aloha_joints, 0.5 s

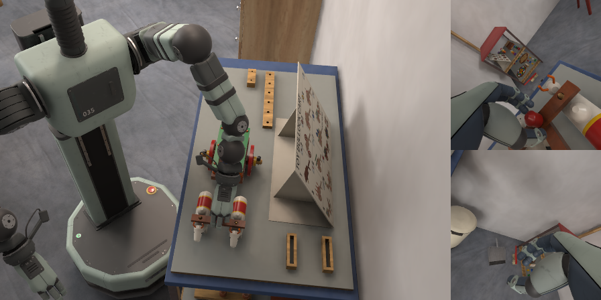R joints 139 79 46 124 55 16 -56, 469 -334 184, 8 0 -100, 99 9 8, 24, tips 13 21 105, 20 57 105, 6 58 105, -8 34 55. L joints 129 -6 -7 102 -36 2 -37, 528 96 116, -1 -2 -100, -67 75 -1, 33, tips 12 -16 105, 20 -62 106, 5 -62 105, -8 -34 54. Torso joints 736. Base. Camera 996 -286 1171, -47 41 -78, 63 77 2
[2.253, -0.106, -0.125, 1.781, -0.627, 0.029, -0.648, 0.41, 0.012, -0.016, 0.105, 0.020, -0.062, 0.106, 0.005, -0.062, 0.105, -0.008, -0.034, 0.054, 2.428, 1.380, 0.797, 2.165, 0.963, 0.282, -0.974, 0.30, 0.013, 0.021, 0.105, 0.020, 0.057, 0.105, 0.006, 0.058, 0.105, -0.008, 0.034, 0.055, 0.736, 0.000, 0.000, 0.000]

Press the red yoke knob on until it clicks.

[2.317, -0.095, -0.139, 1.819, -0.646, -0.008, -0.659, 0.33, 0.012, -0.021, 0.105, 0.020, -0.056, 0.106, 0.005, -0.059, 0.105, -0.008, -0.034, 0.054, 2.382, 1.279, 0.795, 2.189, 0.891, 0.281, -0.937, 0.17, 0.013, 0.027, 0.105, 0.020, 0.052, 0.105, 0.006, 0.053, 0.105, -0.008, 0.034, 0.055, 0.736, 0.000, 0.000, 0.000]
